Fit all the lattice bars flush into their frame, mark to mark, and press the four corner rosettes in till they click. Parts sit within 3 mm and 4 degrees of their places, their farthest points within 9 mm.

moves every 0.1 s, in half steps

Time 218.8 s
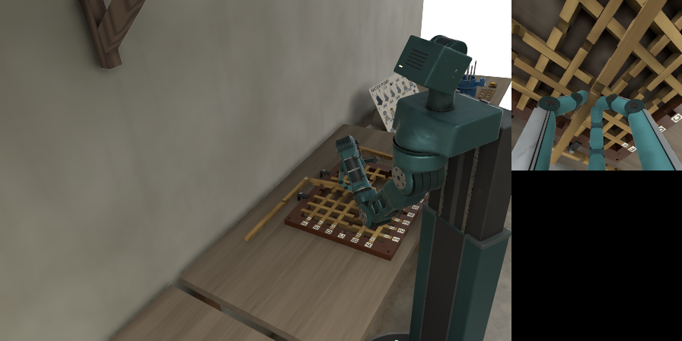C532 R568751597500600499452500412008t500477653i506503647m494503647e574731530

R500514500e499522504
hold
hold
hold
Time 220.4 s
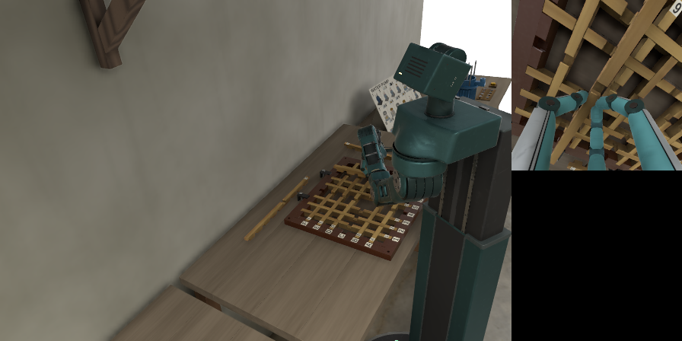C532 R596756623501600501442501418008t500477653i506503647m494503647e586721545

R519526519
R509518507502502500500
hold
R500500500
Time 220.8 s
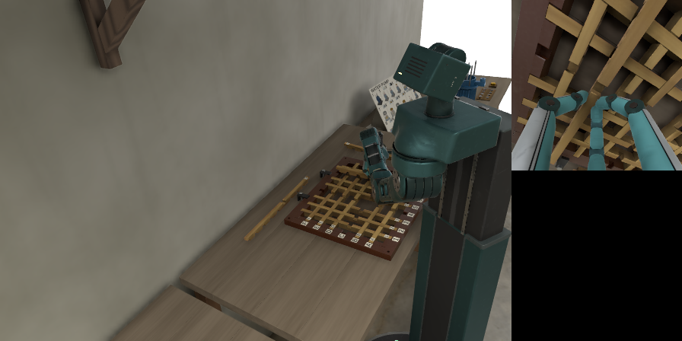C532 R598759625501600502441502419008t500477653i506503647m494503647e587720546

hold
hold
R498502498503500496500
R498508498505500495500
R498514498
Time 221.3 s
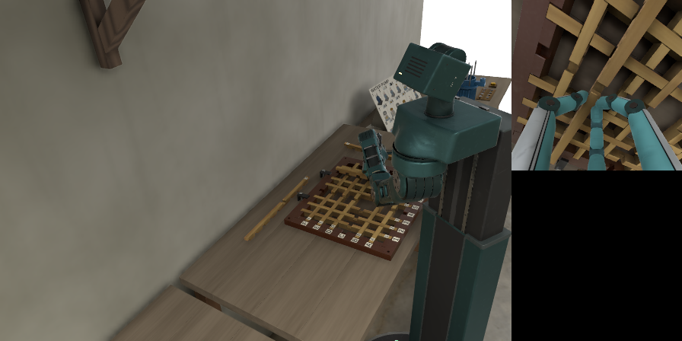C532 R598760625503600504441505419008t500477653i506503647m494503647e587722545

R500518498
R500522498
R500522500
R500522500
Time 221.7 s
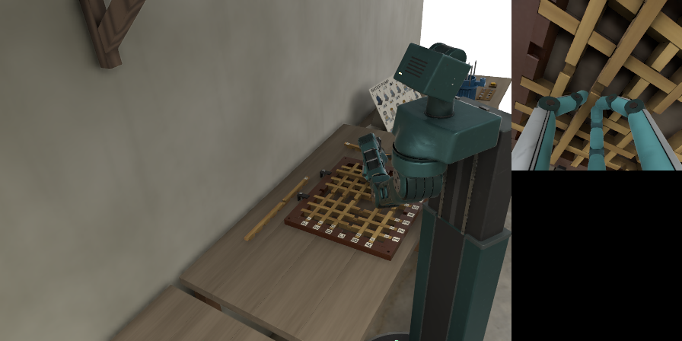C532 R598763624503600504441505419008t500477653i506503647m494503647e586723544

R500518500
hold
R500506500
R500504500
hold
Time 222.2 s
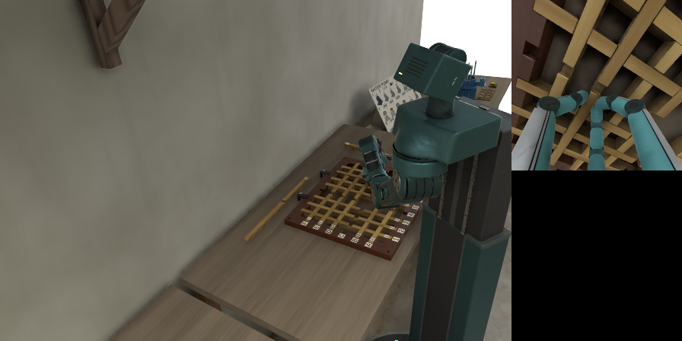C532 R598765624503600504441505419008t500477653i506503647m494503647e587723543

hold
R500508500
R500514500
R500516500
R500518500
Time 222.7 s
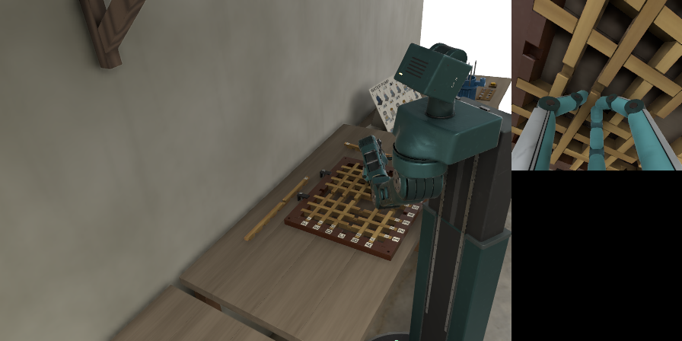C532 R598765624503600505442506419008t500477653i506503647m494503647e587723543

R500520500498500498500
R500518500t500530484i479488483m520488483
R500512500t500511496i492496495m507496495
R500504500t500499500i501500500m499500500
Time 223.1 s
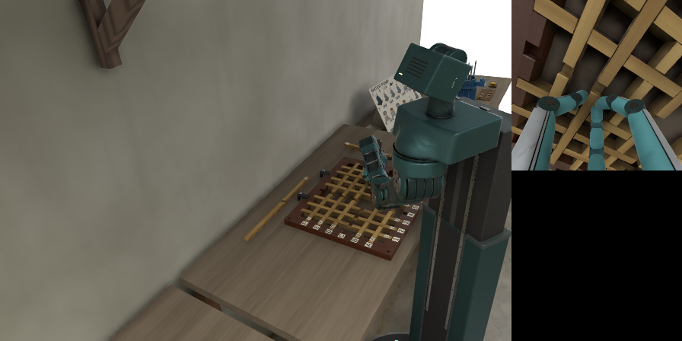C532 R598765624503600505442506419008t500476654i506503647m494503647e587724543

Rt500499500i501501500m499501500
hold
R498500500
R498494498
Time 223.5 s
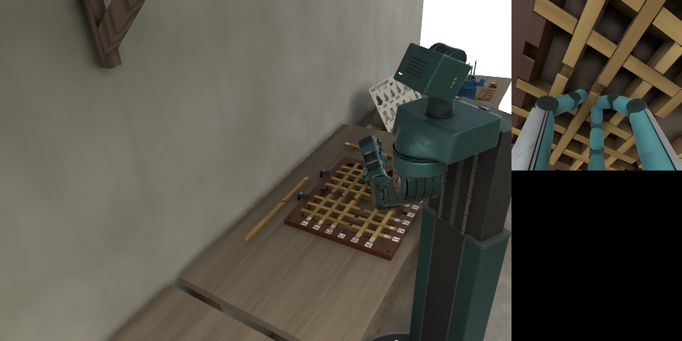C532 R598765624504600504442506419012t500474654i508505648m493504647e587724543

R498480498
R496464499t500499499i501501500m498501501
R490446500497510504500t500497499i509505502m491505503
R484442500497522506500t500498499i511506503m488507504
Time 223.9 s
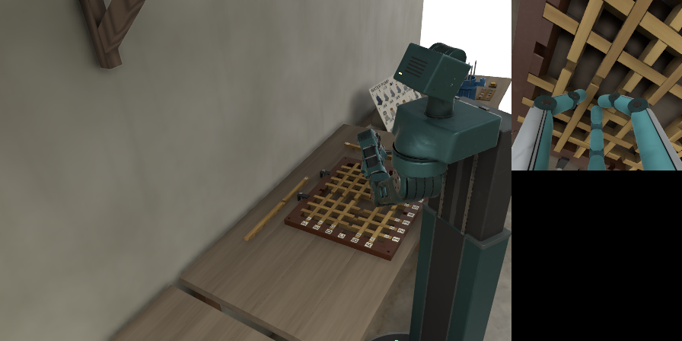C532 R596757624502600503438504422021t500472653i512507649m488507649e586722545

R473458502495540509500t500501500i511506504m489506504
R463480503492554513500t500502500i507504503m492504503
R457494504493562517500
R455498501495564517500i502501501m497502501
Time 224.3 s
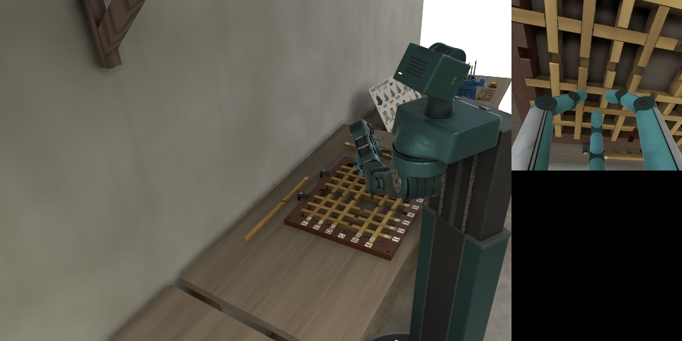C532 R589753624493600500413494450033t500473653i521512652m479512652e583713551

R453500501497564518500i502501500
R453498505499564518500t500501499
R452500509502566516500
R450500513504566517500
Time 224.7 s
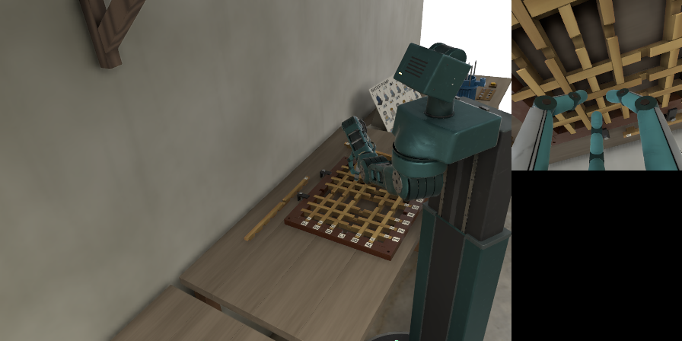C532 R578753626482598506402482494035t500474652i522513652m478513652e579705556

R449500515506566515500
R447500516508566515500
R447500516510566514500
R447500516510566512500
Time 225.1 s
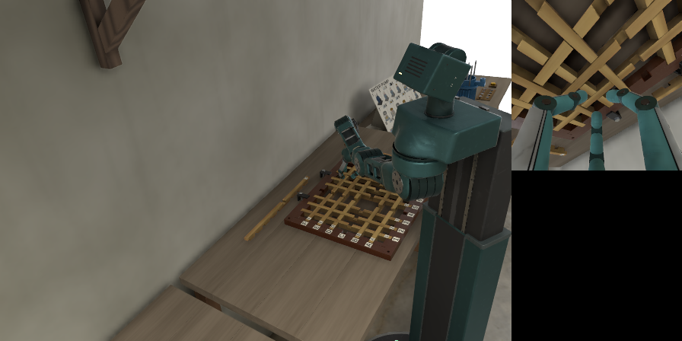C532 R568753629478595521411472537035t500474652i522513652m478513652e575698559

R447500514510566512500
R447498514513566510500
R450500511513566508500
R452500507513560506500
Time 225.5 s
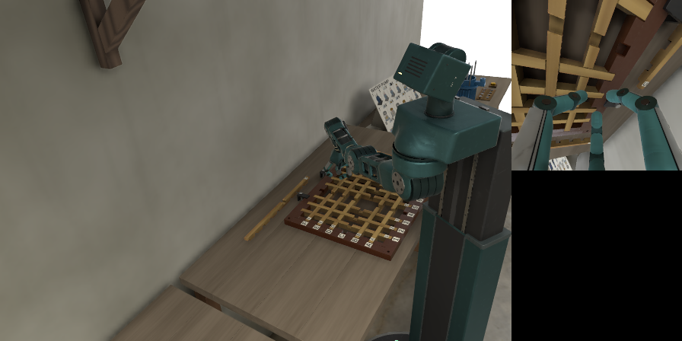C532 R557753632486592538439462570035t500474652i522513652m478513652e570695559

R471500504510540503500
R490500500
hold
hold
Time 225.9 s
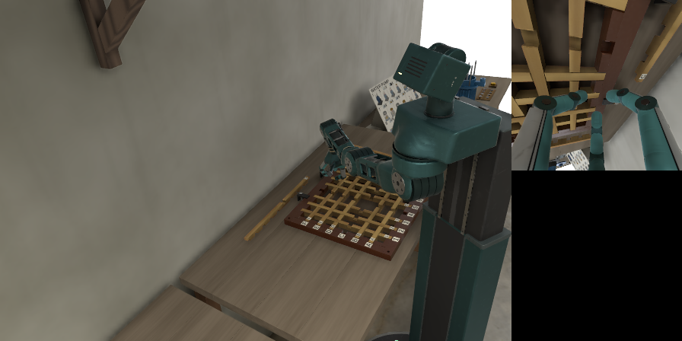C532 R554753633490590542448460575035t500474652i522513652m478513652e567696558

R482500499504526501500
R462500496510552501500
R449500488514566500500
R454502481512566500500
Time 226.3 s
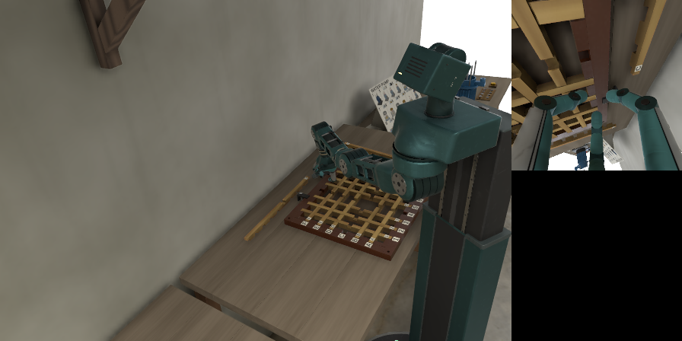C532 R548753631506587549476454585035t500474652i522513652m478513652e563696556

R460502472510566498500
R465500466510566498500
R468500457509568495500
R469500451505568495500
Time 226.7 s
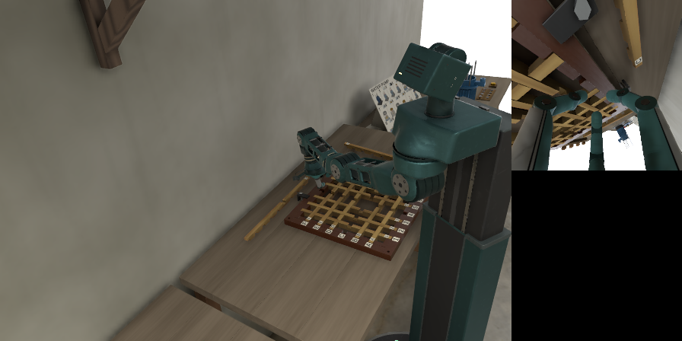C532 R541753624531583545516448584035t500474652i522513652m478513652e555697553

R471500441503568494500
R473500435501568496500
R478500432496568497500
R478498430492568499500
